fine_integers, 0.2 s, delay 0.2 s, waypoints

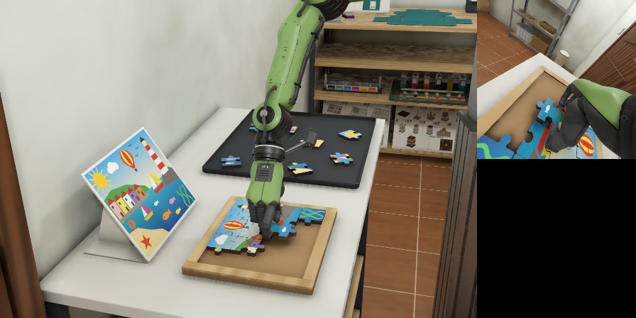R 231 -593 31, 0 4 -100, 97 -22 -1, 27, tips 16 18 107, 16 76 108, 7 45 63, -10 43 56. Base. Camera 1215 -582 623, -91 -7 -40, -6 100 -3
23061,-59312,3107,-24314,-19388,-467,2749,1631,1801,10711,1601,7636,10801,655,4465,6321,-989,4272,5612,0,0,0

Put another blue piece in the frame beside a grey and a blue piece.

23078,-59292,2524,-24479,-19512,-639,1220,1616,2576,10499,1718,6729,10575,657,4469,6316,-987,4275,5604,1,0,6
